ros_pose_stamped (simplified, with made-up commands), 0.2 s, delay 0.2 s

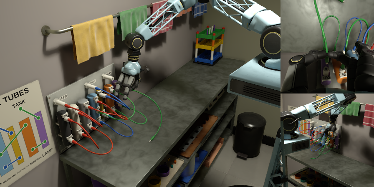R 710 274 216, 3 13 -99, -15 98 12, 0, tips 0 -13 158, 30 95 176, 0 10 160, -30 95 176. Base. Camera -222 1161 867, 62 -64 -46, -73 -68 -4
pose: {position: {x: 0.7103, y: 0.2737, z: 0.2164}, orientation: {x: -0.075, y: 0.995, z: 0.063, w: 0.021}}
gripper: {position: 0.0000}
thumb: {thumb_x: 0.0000, thumb_y: -0.0135, thumb_z: 0.1579}
index: {index_x: 0.0303, index_y: 0.0953, index_z: 0.1762}
middle: {middle_x: 0.0000, middle_y: 0.0096, middle_z: 0.1604}
ring: {ring_x: -0.0303, ring_y: 0.0951, ring_z: 0.1759}
base: {forward: 0.0000, left: 0.0000, turn_left: 0.000}

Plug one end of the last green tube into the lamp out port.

pose: {position: {x: 0.7183, y: 0.2760, z: 0.2089}, orientation: {x: -0.077, y: 0.995, z: 0.062, w: 0.025}}
thumb: {thumb_x: 0.0000, thumb_y: -0.0094, thumb_z: 0.1553}
index: {index_x: 0.0303, index_y: 0.0943, index_z: 0.1762}
middle: {middle_x: 0.0000, middle_y: 0.0019, middle_z: 0.1563}
ring: {ring_x: -0.0303, ring_y: 0.0946, ring_z: 0.1759}
